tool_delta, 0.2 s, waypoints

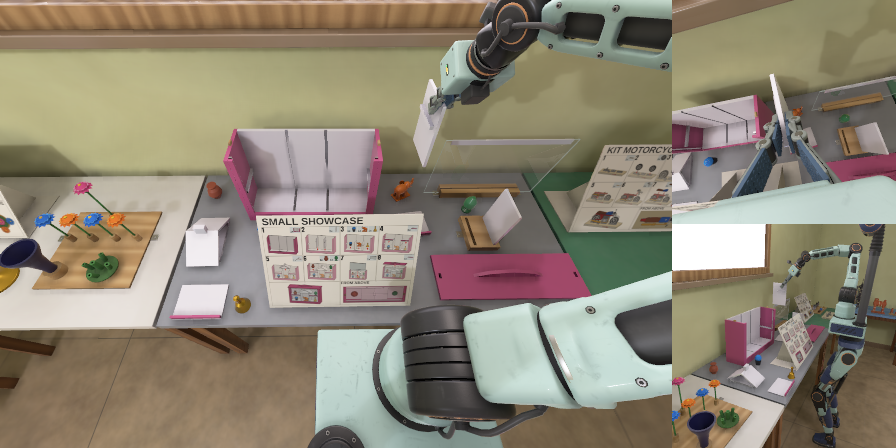R 228 351 553, -3 81 58, 100 -1 7, 7. Base. Camera 811, 0 83 56, 100 0 0

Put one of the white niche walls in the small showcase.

R524452495501501498493 B500500500
